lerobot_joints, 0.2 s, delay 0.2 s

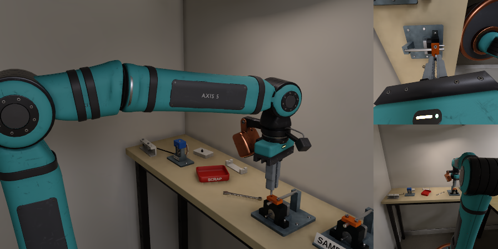R joints 59 -10 109 0 81 -113, 315 -426 107, 0 0 -100, -80 60 0, 7. Camera -504 -324 526, 94 13 -31, 13 -99 -1
{"j1.pos": 59.3, "j2.pos": -9.6, "j3.pos": 108.6, "j4.pos": 0.1, "j5.pos": 80.9, "j6.pos": -112.5, "grip.pos": 6}

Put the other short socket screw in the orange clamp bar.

{"j1.pos": 59.2, "j2.pos": -9.5, "j3.pos": 109.6, "j4.pos": 0.1, "j5.pos": 79.8, "j6.pos": -112.5, "grip.pos": 0}
